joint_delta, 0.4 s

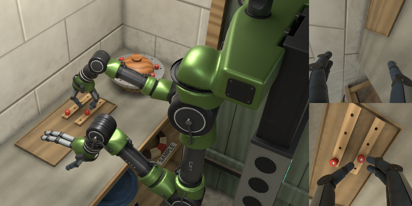R joints -17 28 82 9 -71 167, 661 -26 73, -1 -1 -100, -86 -51 1, 28, tips 0 -23 146, 12 22 147, -12 22 146. L joints 11 -8 138 0 -108 0, 510 307 179, 87 18 -46, -45 -9 -89, 126, tips 0 75 145, 12 -74 147, -12 -74 147. Torso joints 547. Base. Camera -177 935 1180, 35 -67 -65, -86 -50 4

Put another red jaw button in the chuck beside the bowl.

R500497496502509498499t500500500i500501500m500500500 B500500500
